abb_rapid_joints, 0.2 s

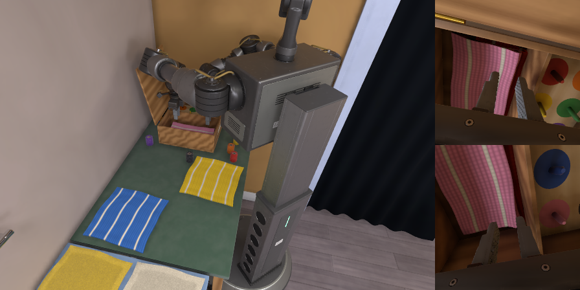R joints 84 -7 -114 81 -67 -4 132, 477 14 107, 3 -3 -100, 72 -69 4, 25. L joints 87 10 -121 68 -57 8 -162, 601 145 108, 3 -3 -100, 72 -69 4, 25. Torso joints 836. Base. Camera -537 646 969, 62 -43 -65, -53 -85 6
T_ROB_R: MoveAbsJ [84.0,-6.5,-114.4,80.8,-67.1,-4.0,132.0], vmax, fine, tool0;
T_ROB_R: g_MoveTo 25.5;
T_ROB_L: MoveAbsJ [87.0,10.2,-121.1,68.5,-56.9,7.6,-162.0], vmax, fine, tool0;
T_ROB_L: g_MoveTo 25.3;
Set_torso [836.0];
Set_base [0.0,0.0,0.0];

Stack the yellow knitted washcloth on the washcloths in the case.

T_ROB_R: MoveAbsJ [84.0,-6.5,-114.3,80.9,-67.2,-3.9,132.0], vmax, fine, tool0;
T_ROB_L: MoveAbsJ [87.0,9.9,-121.2,68.0,-57.1,8.0,-162.1], vmax, fine, tool0;
